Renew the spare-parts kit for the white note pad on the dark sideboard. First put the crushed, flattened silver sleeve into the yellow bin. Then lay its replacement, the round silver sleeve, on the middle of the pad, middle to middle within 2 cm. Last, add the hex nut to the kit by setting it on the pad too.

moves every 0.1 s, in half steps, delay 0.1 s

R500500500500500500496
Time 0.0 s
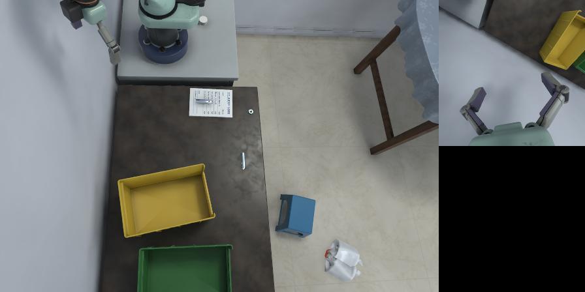C572 R455616336485598492573506432092e487573396

R512516500502504496500
R530542499505512488490
R551572501508520482500
R565596502511526475493
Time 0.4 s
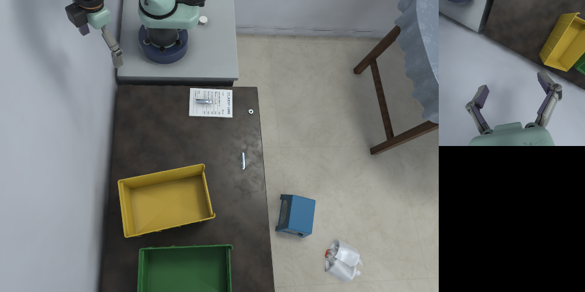C572 R459621336489599495570504428082e488573396

R576608505511530471500
R582616506512532468493
R582618511512534468500
R581618513512534468493
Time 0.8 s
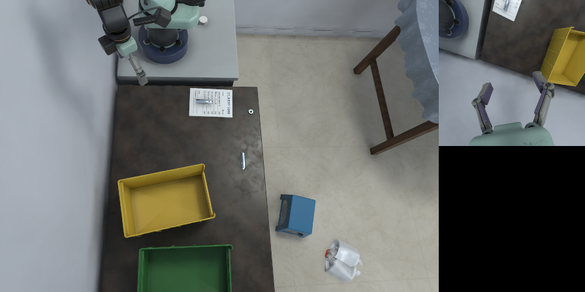C572 R471639337505600502557499418070e491575393

R577618518512534468500
R576620521511534466493
R573620527511534466500
R572620533511532466493
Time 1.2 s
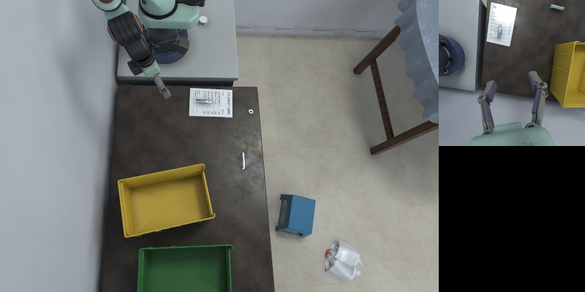C572 R484659340524597506540495408058e493578386

R570618538511532466500e525542435
R568618542511532466494e526552425
R564618547511532466500e523564415
R561616550511532466494e518576407
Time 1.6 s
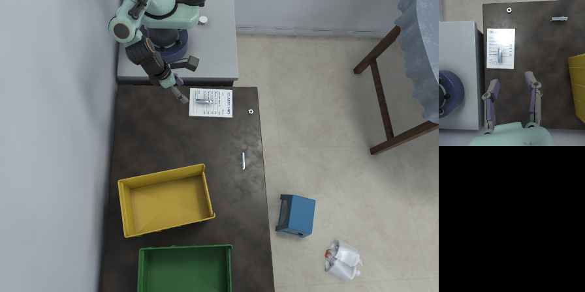C572 R495678346543590506522496403046e498585375

R558612552509532467500e507586404
R555608552507530468497e486590404
R547594547507526473500e472588410
R540580542505522476500e461580423
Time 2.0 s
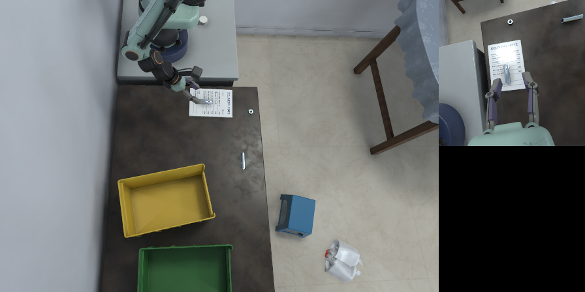C572 R504696355558581502505498400038e497599360

R529554530504516484500e466562445
R514532517e478536469
hold
R501504502
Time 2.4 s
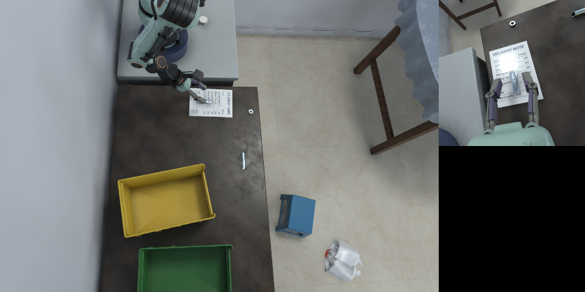C572 R507703359564577499498500400038e493607353

R500500500
hold
R500504500
R500522500e488520486
R501540502500498500500e479536475
R501550502
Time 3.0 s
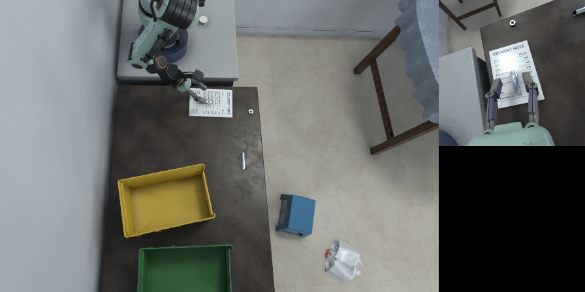C572 R507705358564577499498500400038e492609351

R503550501
R503540501
R502530499
R502518499
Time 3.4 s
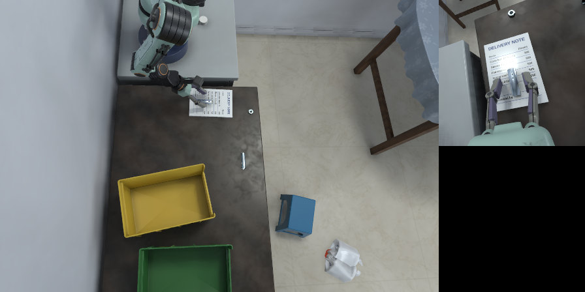C572 R508712359564577500499500400038e490616347

hold
hold
R500500500499500498462
hold
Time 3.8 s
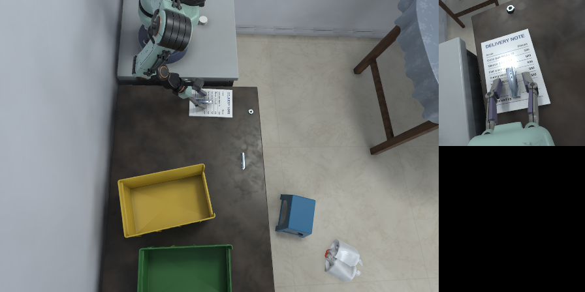C572 R508714359564577499499500400038e490617347

hold
hold
hold
hold
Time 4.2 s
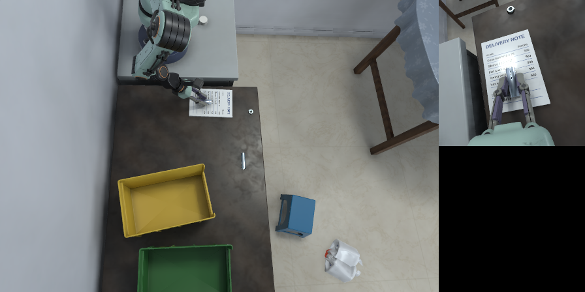C572 R508714359565576499499500400016e490618347

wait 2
R498470497501500502500
R496438489500504504500
R489408465500512507500
R483396438502522511500
R475398413502532515500
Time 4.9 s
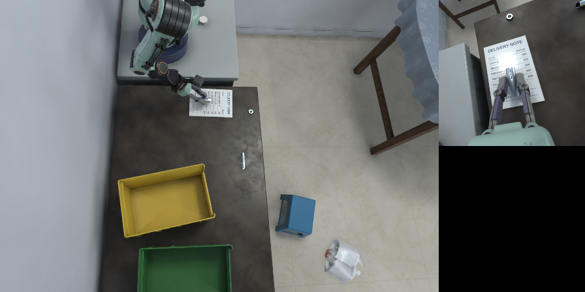C572 R507704356562578497495500400016e490603354

R470406395504538519500e511400588
R466416384505542520500
R464426378505546520500
R464432373507546521500
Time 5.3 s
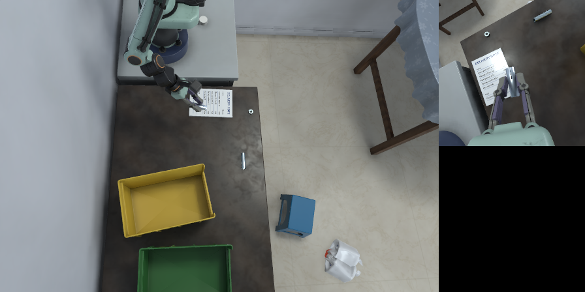C572 R502689339553584487476501403016e492589367

R464438373507548521500
R464442373510548522500
R464444373509548520500
R464448373511548519500
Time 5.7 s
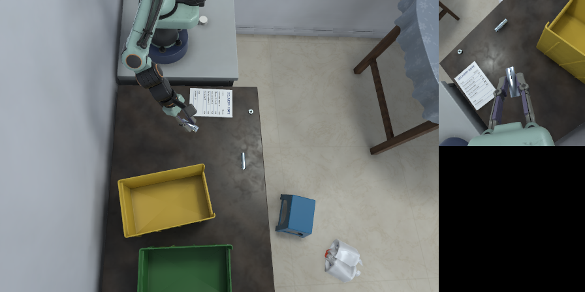C572 R497680319538590480452501412016e492587370

R461456372513546518500
R462470374514546517500
R462488374516546516500
R464518378515546514500
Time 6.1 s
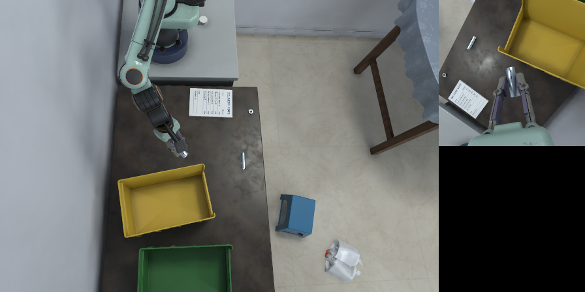C572 R491673298523595479431501428016e489593362

R467548385515544514500
R473584405513536511500
R479612427508528507500
R487630452505518504500
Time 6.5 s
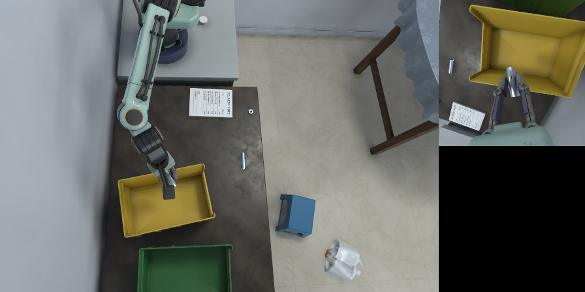C572 R486681281511598484416500445016e483611348

R492634470
R497624486501504502500
R499608494
R500582500
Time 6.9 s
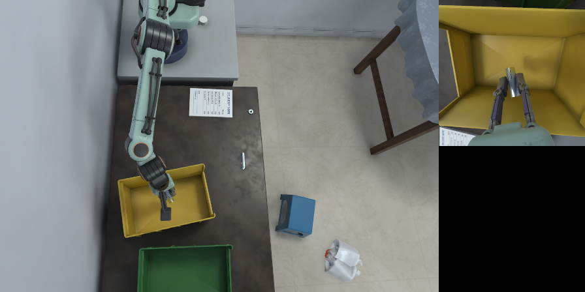C572 R484701276508599485413500450016e481626343

R500558500
R500532500
hold
hold
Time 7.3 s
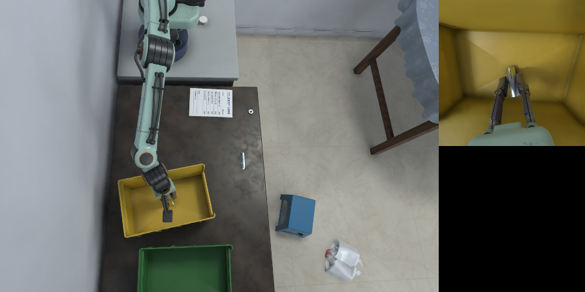C572 R484711276508599485413500450016e481631342

hold
hold
R501500502500500500516
hold
hold
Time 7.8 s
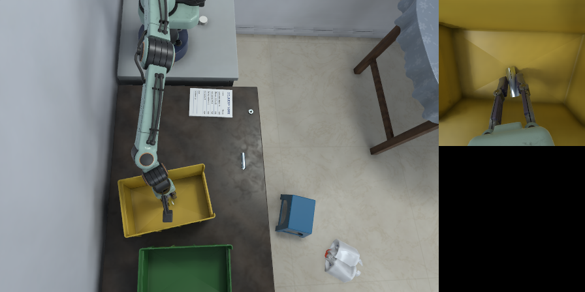C572 R484711276508599485413500450023e482631342

hold
hold
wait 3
R502472499
R506440499499502498500
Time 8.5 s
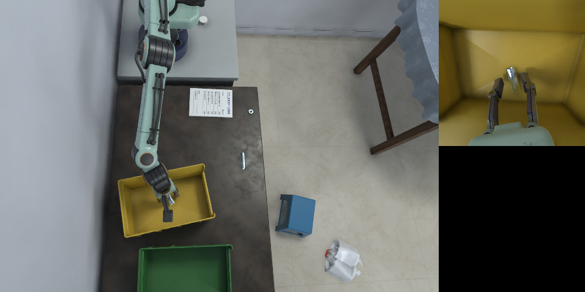C572 R484710276508599485413500450032e482630342

R523408503495504496500
R543394507491508496500e538414529
R572396514484514493500e561408541
R596408519481518490500
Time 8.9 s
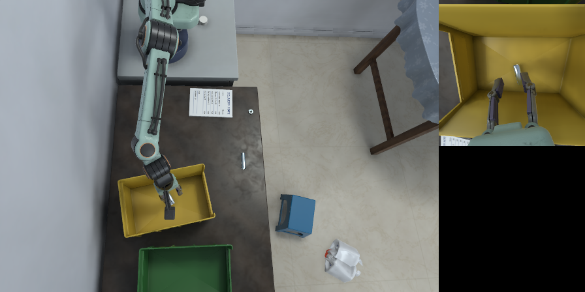C572 R490695277510598480411500454032e486618346

R614428527475522489500
R623446533472524488500
R625462546471526489500
R624472556469526490500
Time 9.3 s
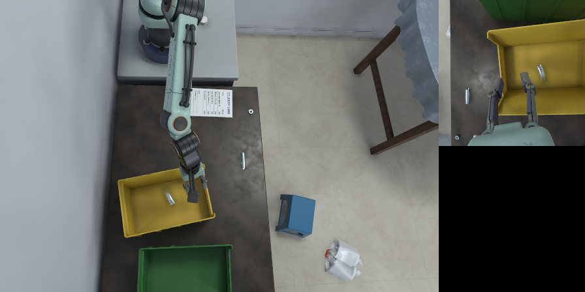C572 R509685282513593465406500466032e500605357

R619482570467528491500
R613492580467528491503
R603504591468528493500
R593516599467526494500
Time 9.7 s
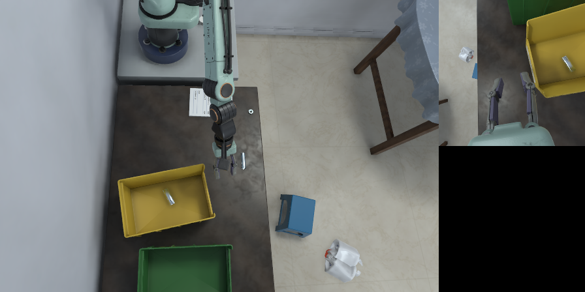C572 R527683294510584447402500481035e512597371

R583534600468524497500e579508586
R572554597471522498500e584530574
R555576579478518499500e580554551
R538590559483512498500
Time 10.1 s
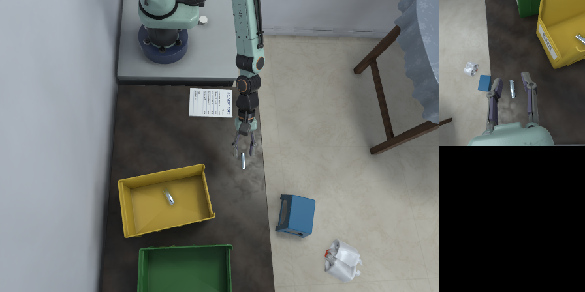C572 R539690309504575434400500494035e525600384

R522592534
R510580517
R504554507
hold
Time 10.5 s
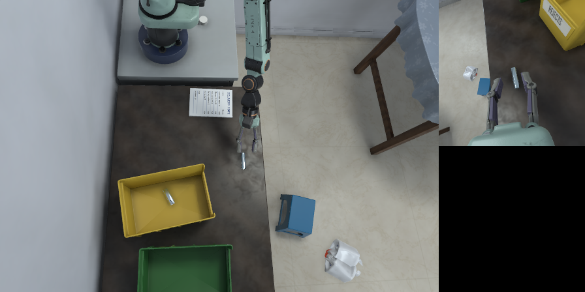C572 R542704314503572430400500496035e532611384

hold
hold
hold
R500520488500502500500
R500538479500504500500
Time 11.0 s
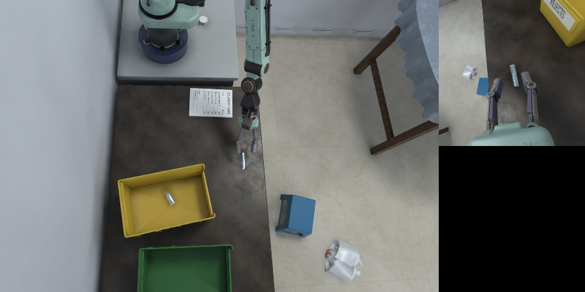C572 R542705314503572430400500496035e533612384

R498550473
R498550473
R500540479
R500532484
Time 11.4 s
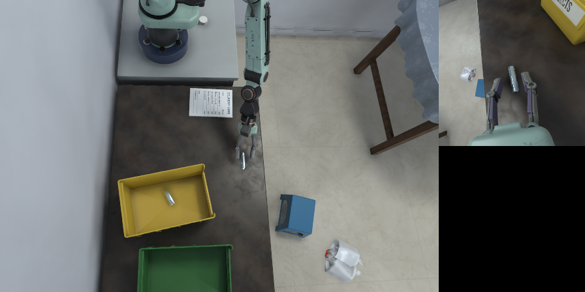C572 R542712310501572430400500498035e534620380

hold
hold
hold
R500500500500500500465
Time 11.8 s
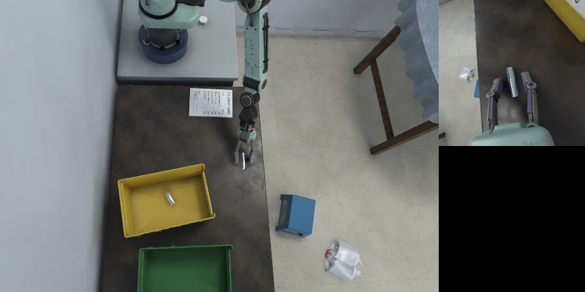C572 R542715308501572430400500498035e534622378

hold
hold
hold
hold
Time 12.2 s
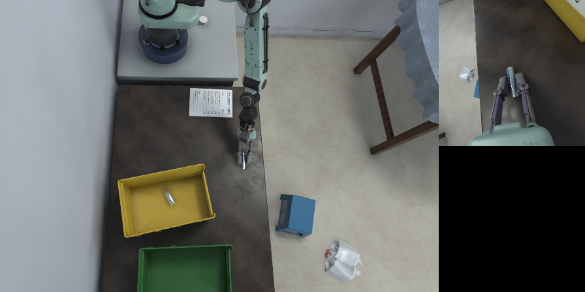C572 R542715308501572430400500498013e534622378

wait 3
R498470504
R495440512
R481416539500504500500e486416540
R467414567503506501500e482406557
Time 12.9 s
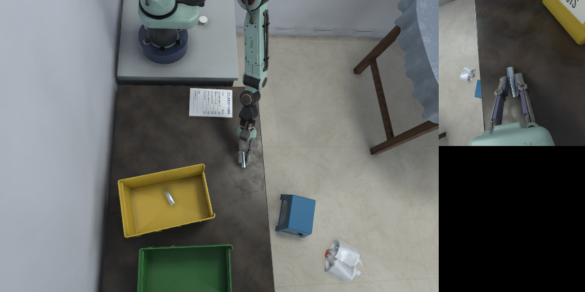C572 R542710309502572430400500498013e533615381

R452430597503510501500
R442452616503510501500
R436474626503512501500
R435490632503512501500
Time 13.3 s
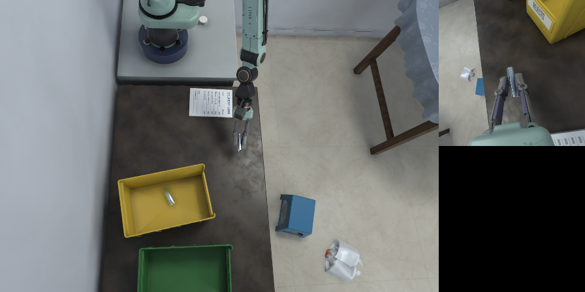C572 R534699324498573431400500503013e530602391

R433502633504512500500
R435514632504510500500e506488547
R435528625503510501500e516510528
R443544613503510501500e528536509
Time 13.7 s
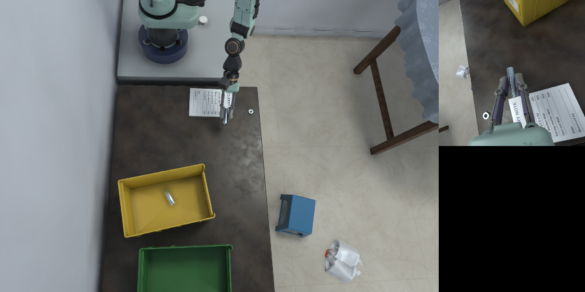C572 R524699345495574433400500508013e530599399

R454558589e539562496
R470566561e544576489
R483562535e539574487
R493550516502502499500e527558491
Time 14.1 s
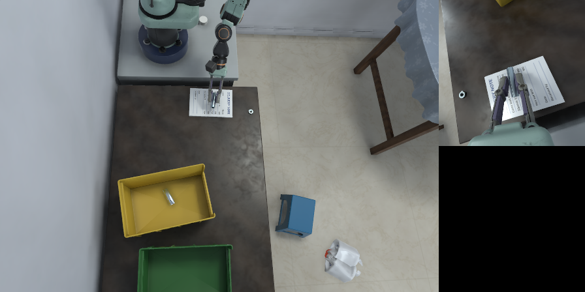C572 R516708359492574434401500512013e537610399

R497530506e516536496
hold
hold
hold
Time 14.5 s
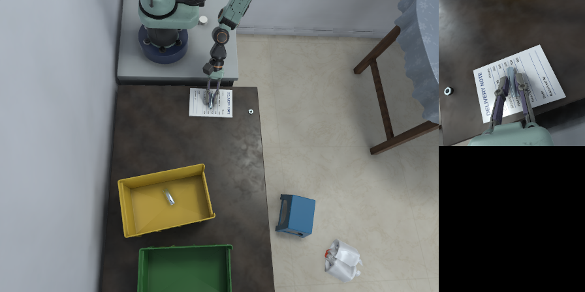C572 R516713360492575434401500513013e539614398

hold
R500500500500500500517
hold
hold
hold
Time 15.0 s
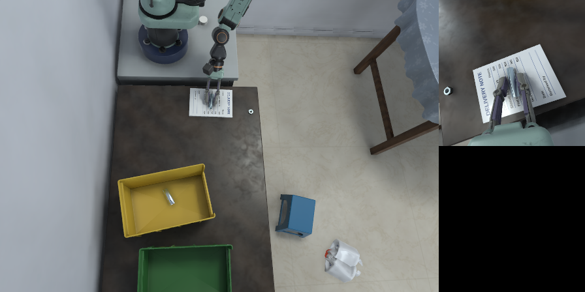C572 R516713360492575434401500513029e539614398

hold
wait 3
R505472497500496500500
R512448493500490500500
R526438485500478500500
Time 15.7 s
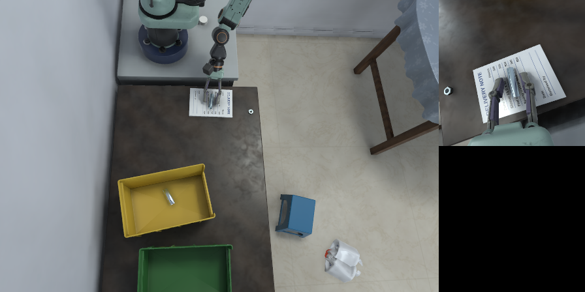C572 R516711360492575434401500512030e537610398

R536446479503466501503
R545464474500456500500
R550476474498452501500
R553488476496452500500
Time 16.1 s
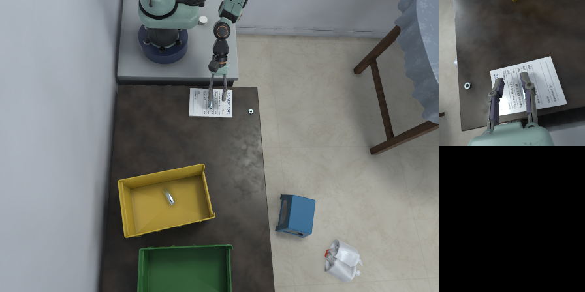C572 R522703357504575434400500494033e531601395

R555494480497452499500
R557500486499450498500
R556504493500450500503
R559506498500450500500
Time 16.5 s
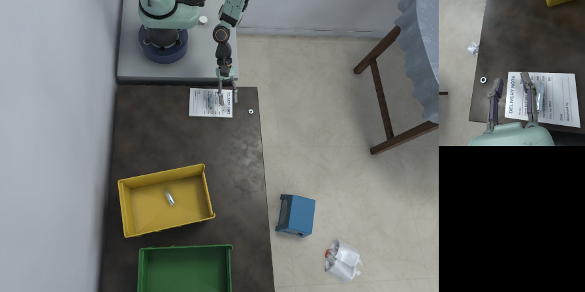C572 R532703354524575438407500464036e528600390

R559506503500452500500
R557508507499452498500
R553508509499456498500
R544508509499462498500
